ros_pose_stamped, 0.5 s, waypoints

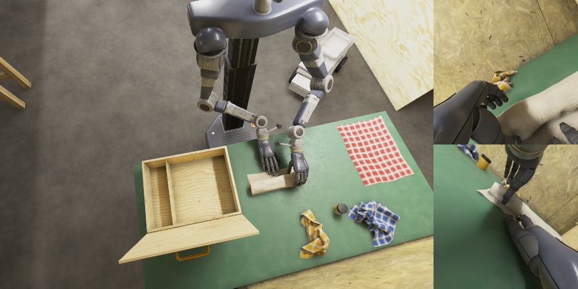R 425 28 802, 33 -2 -94, 94 3 33, 32, tips 55 104 74, 27 145 92, 4 156 99, -18 146 96, -40 123 85. L 566 98 888, 46 -17 -87, -88 0 -47, 64, tips 15 -8 125, 21 -86 126, 4 -86 125, -12 -87 122, -28 -89 109. Base. Camera 774 -347 2060, -38 9 -92, 23 97 0
right_pose: {position: {x: 0.4251, y: 0.0283, z: 0.8021}, orientation: {x: 0.686, y: 0.708, z: 0.111, w: 0.128}}
right_gripper: {position: 0.0318}
right_thumb: {thumb_x: 0.0554, thumb_y: 0.1036, thumb_z: 0.0743}
right_index: {index_x: 0.0275, index_y: 0.1452, index_z: 0.0921}
right_middle: {middle_x: 0.0041, middle_y: 0.1558, middle_z: 0.0992}
right_ring: {ring_x: -0.0178, ring_y: 0.1460, ring_z: 0.0961}
right_little: {little_x: -0.0400, little_y: 0.1230, little_z: 0.0853}
left_pose: {position: {x: 0.5665, y: 0.0981, z: 0.8876}, orientation: {x: -0.669, y: 0.698, z: -0.229, w: 0.111}}
left_gripper: {position: 0.0638}
left_thumb: {thumb_x: 0.0150, thumb_y: -0.0075, thumb_z: 0.1246}
left_index: {index_x: 0.0210, index_y: -0.0863, index_z: 0.1255}
left_middle: {middle_x: 0.0042, middle_y: -0.0864, middle_z: 0.1251}
left_ring: {ring_x: -0.0123, ring_y: -0.0866, ring_z: 0.1216}
left_little: {little_x: -0.0278, little_y: -0.0887, little_z: 0.1093}
base: {forward: 0.0000, left: 0.0000, turn_left: 0.000}

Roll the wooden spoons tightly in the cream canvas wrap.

right_pose: {position: {x: 0.4234, y: 0.0271, z: 0.7979}, orientation: {x: 0.687, y: 0.709, z: 0.104, w: 0.121}}
right_gripper: {position: 0.0163}
right_thumb: {thumb_x: 0.0562, thumb_y: 0.1036, thumb_z: 0.0741}
right_index: {index_x: 0.0263, index_y: 0.1424, index_z: 0.0979}
right_middle: {middle_x: 0.0053, middle_y: 0.1486, middle_z: 0.1075}
right_ring: {ring_x: -0.0178, ring_y: 0.1432, ring_z: 0.0988}
right_little: {little_x: -0.0402, little_y: 0.1229, little_z: 0.0852}
left_pose: {position: {x: 0.5698, y: 0.0974, z: 0.8854}, orientation: {x: -0.677, y: 0.703, z: -0.201, w: 0.085}}
left_gripper: {position: 0.0701}
left_thumb: {thumb_x: 0.0149, thumb_y: -0.0043, thumb_z: 0.1246}
left_index: {index_x: 0.0210, index_y: -0.0897, index_z: 0.1255}
left_middle: {middle_x: 0.0042, middle_y: -0.0896, middle_z: 0.1250}
left_ring: {ring_x: -0.0123, ring_y: -0.0900, ring_z: 0.1216}
left_little: {little_x: -0.0279, little_y: -0.0914, little_z: 0.1081}
